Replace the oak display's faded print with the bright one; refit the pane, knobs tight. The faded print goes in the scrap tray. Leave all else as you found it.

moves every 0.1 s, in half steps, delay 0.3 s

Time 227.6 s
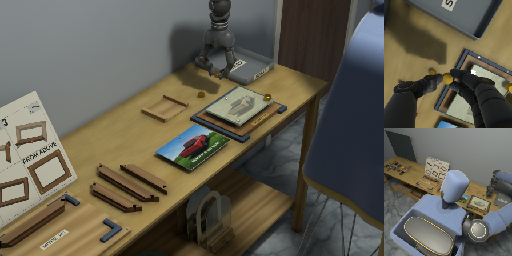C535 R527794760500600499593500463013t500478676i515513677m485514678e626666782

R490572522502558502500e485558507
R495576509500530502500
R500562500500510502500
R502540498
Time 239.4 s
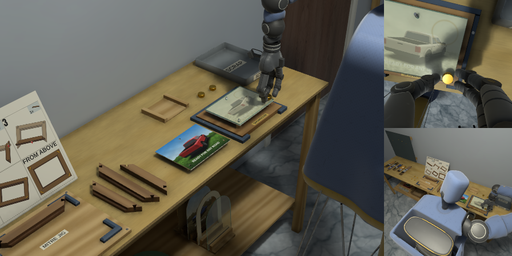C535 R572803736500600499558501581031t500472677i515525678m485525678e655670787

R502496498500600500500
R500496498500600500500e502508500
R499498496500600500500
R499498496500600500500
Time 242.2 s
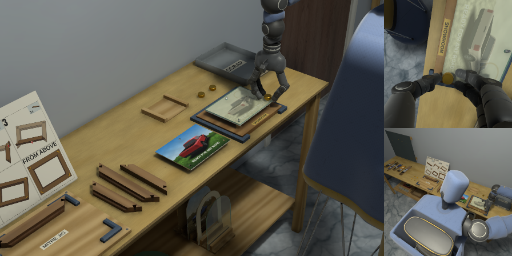C535 R572803736500600500413500549030t500473677i515525678m485525678e657679789

Rt500505500
R500496498500496500500t500505500i500495500m500495500
Rt500500499i500495500m500495500
Rt500499500i500495500m500495500
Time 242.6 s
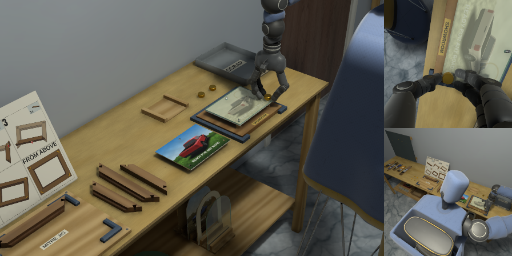C535 R572803736500600500412500548025t500476677i515523678m485523678e657679789

R500498498502498500500i500495500m500495500
Ri500495500m500495500
R501498496500498500500i500495500m500495500
R501498496500498500500t500504499i500499499m500498499
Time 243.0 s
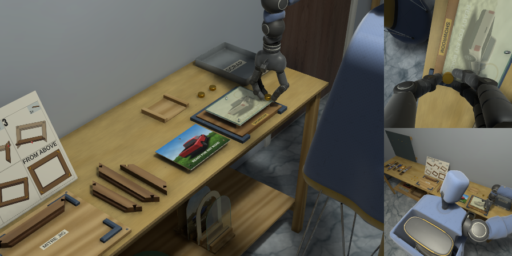C535 R572803736500600500412500547020t500476677i515518678m485518678e657679789

R502498498500496500500t500509497i500495498m500495498
R502498498500490500500t500514495i500491496m500491496
R501496496500458500500
R499496496500422500500i500490496m500491496e504496499
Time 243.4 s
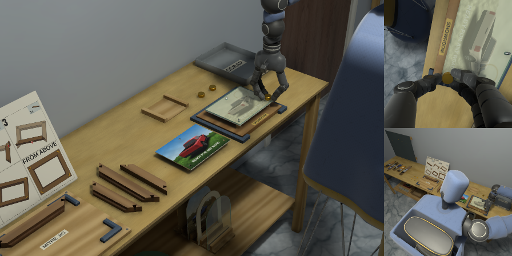C535 R572803736500600500411500545017t500476677i515515678m485515678e657679789

R500496498500404500500t500512496m500490496
R500496498500400500500t500513495i500489496m500489496e502494498
R499496496500400500500t500514495i500488496
R499496496500400500500e504494499
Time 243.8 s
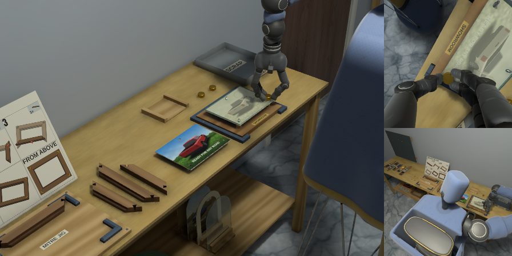C535 R572803736500600500400500508014t500478676i515515678m485514678e657679789

R502496498500400500500m500490496
R502496498502400500500
R502496498502400500500e500496498
R502496498500400500500
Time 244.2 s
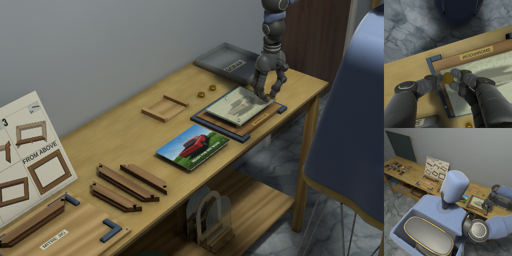C535 R572803736500600500420500440013t500478676i515515678m485513678e657678789

R500496498500400500500e506492499
R502496498500400500500
R502496498502400500500
R500496498502400500500e502496500
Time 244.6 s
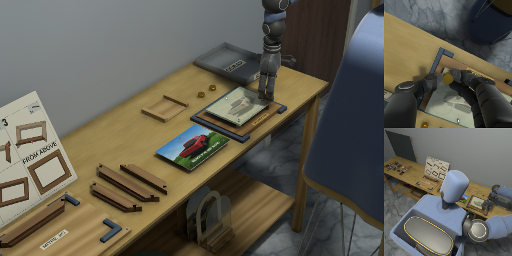C535 R572803736500600500471500404013t500478676i515515678m485513678e657676789

R500496498502400500500
R502496498500400500500e499492496
R502496498500400500500
R500496498500400500500
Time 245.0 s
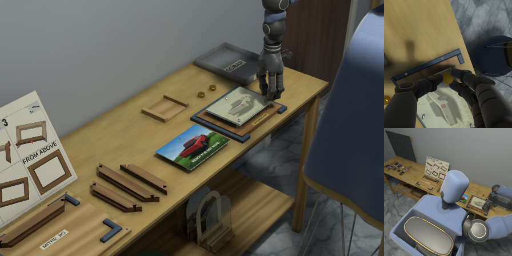C535 R572803736499600500550500414013t500478676i515515678m485513678e656675788

R500496498500400500500e504496499
R500496498502398500500
R500496498502400500500e498494498
R500496498500400500500
